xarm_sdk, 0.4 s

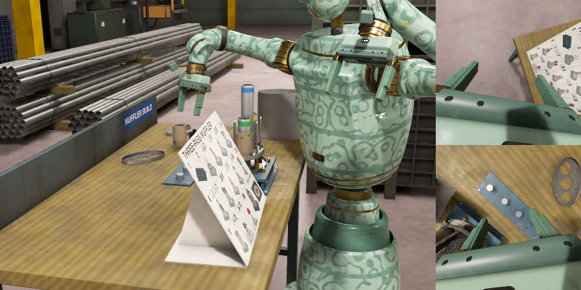R 467 -300 213, 26 5 -97, 20 -98 0, 78. L 442 448 388, 50 16 -85, 30 -95 0, 110. Base. Camera 1249 1307 602, -47 -84 -28, -87 49 -1
right.set_servo_cartesian([467.1, -300.1, 212.5, -179.9, -15.2, 11.5])
right.set_gripper_position(606)
left.set_servo_cartesian([442.3, 448.4, 388.3, -179.9, -31.5, 17.5])
left.set_gripper_position(850)
base.move(0.0, 0.0, 0.0)

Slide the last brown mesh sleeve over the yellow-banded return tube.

right.set_servo_cartesian([495.3, -388.7, 178.8, -180.0, -25.2, 3.7])
left.set_servo_cartesian([442.3, 448.5, 388.3, -179.9, -31.5, 17.5])
base.move(0.0, -0.1, 0.0)
